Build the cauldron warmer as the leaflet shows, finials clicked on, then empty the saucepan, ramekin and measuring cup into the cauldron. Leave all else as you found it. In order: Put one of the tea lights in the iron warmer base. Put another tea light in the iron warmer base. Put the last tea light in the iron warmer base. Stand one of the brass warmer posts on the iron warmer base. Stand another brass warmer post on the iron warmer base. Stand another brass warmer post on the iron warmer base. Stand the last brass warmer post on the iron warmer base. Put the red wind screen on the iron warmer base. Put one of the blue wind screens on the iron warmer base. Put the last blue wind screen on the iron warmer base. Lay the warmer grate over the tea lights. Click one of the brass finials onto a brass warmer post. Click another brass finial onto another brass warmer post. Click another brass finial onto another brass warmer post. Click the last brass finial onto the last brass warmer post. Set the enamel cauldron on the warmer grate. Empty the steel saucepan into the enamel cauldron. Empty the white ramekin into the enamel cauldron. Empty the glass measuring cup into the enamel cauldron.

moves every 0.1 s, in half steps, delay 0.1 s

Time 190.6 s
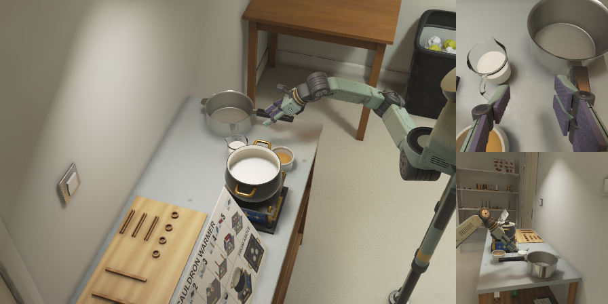C546 R537839623435575514524503597058e649837640

R529526429502462509500
R528530431502464509521
R527532433502464509500
R527532435502466509518
R523528447501472507500
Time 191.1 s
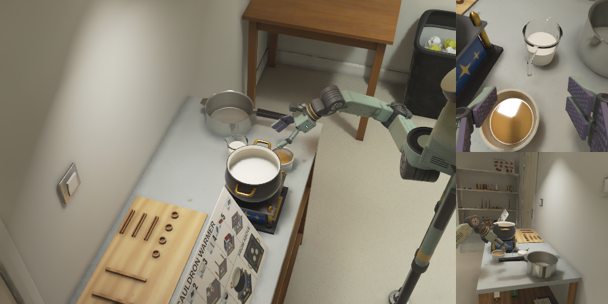C546 R544846605428569493491500600085e659851637

R516526463500480506521
R507528478500488503500
R504524492
hold
R500504500
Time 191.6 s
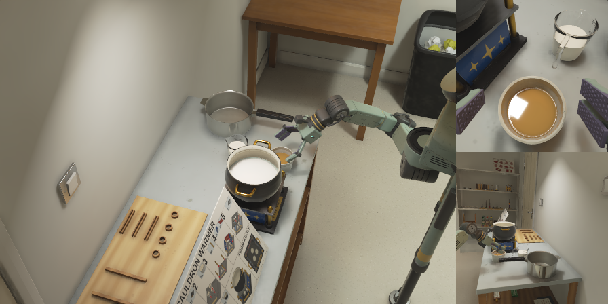C546 R548853598427566485479499598108e664861633

hold
hold
Re507488505
Re520458514
Re532432520
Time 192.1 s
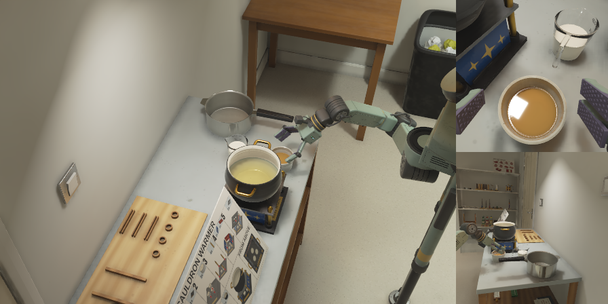C546 R547853598427566485479499598108e664860633

Re535420520
Re536416517
Re533412514
Re526410509
Re522410505
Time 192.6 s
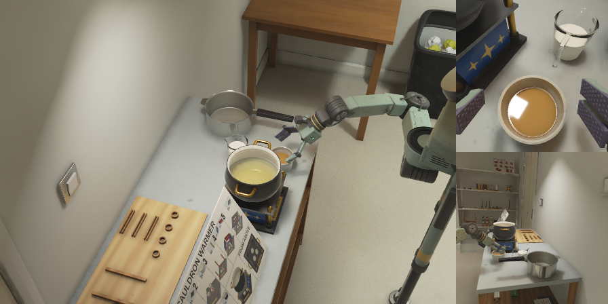C546 R547853598427567485479499598108e672840638

Re520410502
Re519410497
Re515408493
Re508404488
R500498500e505408485
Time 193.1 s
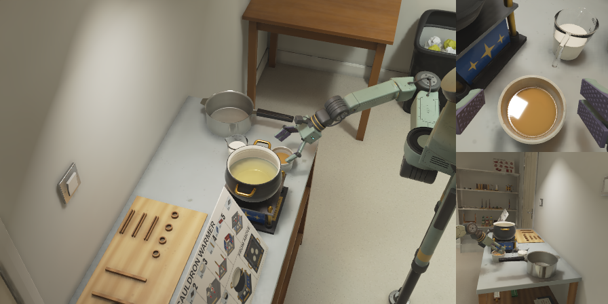C546 R547853598427567485479499598108e677815638

Re502410480
Re498408476
Re492412472
Re492438478
hold
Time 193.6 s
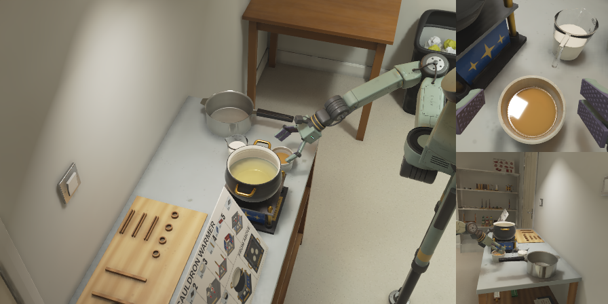C546 R547853598427567485479499598108e676791632

hold
R498508501500498500500
R497518500e496528514
R494530500e494548521
R494538500e490546519
